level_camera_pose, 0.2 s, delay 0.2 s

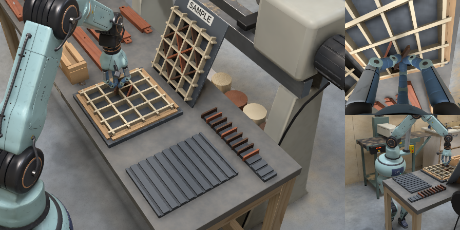R -202 1016 1162, 1 100 0, -96 1 27, 1, tips 0 -11 146, 4 5 145, -6 5 144. Base. Camera 1092, 0 71 70, 100 1 0
R450754540501600500404501527001t500500500i500500500m500500500 B500500500

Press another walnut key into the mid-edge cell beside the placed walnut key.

R440756547500600500402500522029t500527482i472482473m527483475
